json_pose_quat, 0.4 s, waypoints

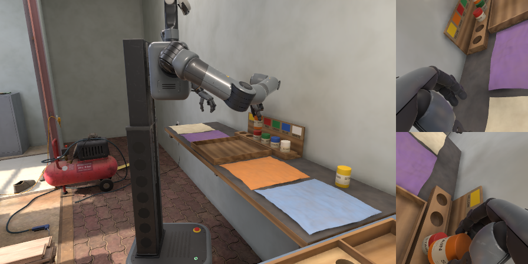R 485 100 963, 25 0 -97, -5 100 -2, 36, tips 17 18 123, 26 71 125, 6 70 124, -14 42 56. L 220 519 936, 5 8 -100, -89 46 -1, 54, tips 17 -12 124, 27 -82 125, 6 -82 125, -13 -40 67. Base. Camera 190 -1204 1218, -2 97 -25, 100 2 -1
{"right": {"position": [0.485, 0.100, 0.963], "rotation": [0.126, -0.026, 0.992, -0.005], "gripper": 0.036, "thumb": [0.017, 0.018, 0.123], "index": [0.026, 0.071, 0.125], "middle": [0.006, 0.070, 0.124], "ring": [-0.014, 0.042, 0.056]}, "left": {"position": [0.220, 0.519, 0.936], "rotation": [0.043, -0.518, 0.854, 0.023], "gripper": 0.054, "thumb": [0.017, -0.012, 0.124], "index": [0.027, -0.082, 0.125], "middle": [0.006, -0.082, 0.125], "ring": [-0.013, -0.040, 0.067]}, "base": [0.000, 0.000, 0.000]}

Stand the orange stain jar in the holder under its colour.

{"right": {"position": [0.468, 0.179, 0.953], "rotation": [0.129, -0.062, 0.990, 0.001], "gripper": 0.021, "thumb": [0.018, 0.036, 0.120], "index": [0.025, 0.061, 0.123], "middle": [0.006, 0.062, 0.121], "ring": [-0.013, 0.042, 0.056]}, "left": {"index": [0.027, -0.083, 0.125]}}
